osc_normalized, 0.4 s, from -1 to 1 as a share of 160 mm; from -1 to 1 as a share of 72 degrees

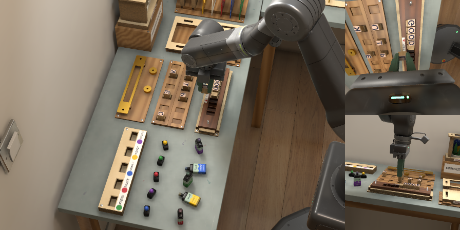R 561 -166 71, 0 -1 -100, -99 -14 0, 17. Camera 250 849 1432, 22 -53 -82, -93 -36 -2

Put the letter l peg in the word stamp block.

[-0.153, 0.015, -0.111, 0.000, 0.000, 0.000, 1.00]
